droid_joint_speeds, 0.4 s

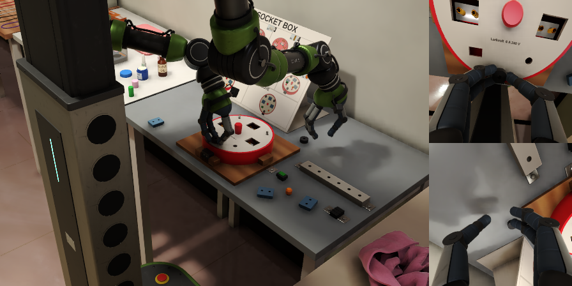R joints -12 7 69 -30 -52 -125, 530 -162 68, -6 3 -100, -87 49 7, 33, tips 0 -25 146, 12 24 146, -12 24 146. L joints -40 -18 95 35 -52 119, 272 -3 71, 0 1 -100, 8 -100 -1, 14, tips 0 17 143, 12 -15 146, -12 -15 145. Torso joints 816. Base. Camera -493 -922 836, 53 65 -55, 77 -63 1

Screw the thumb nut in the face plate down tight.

[0.00, 0.00, 0.00, 0.00, 0.00, 0.00, 0.74, 0.000, 0.000, 0.000, 0.000, 0.000, 0.000, 0.000, 0.000, 0.000, 0.07, 0.30, -0.24, 0.02, -1.25, -1.47, 1.00, 0.000, 0.000, 0.000, 0.000, 0.000, 0.000, 0.000, 0.000, 0.000, 0.000, 0.000, 0.000, 0.000]
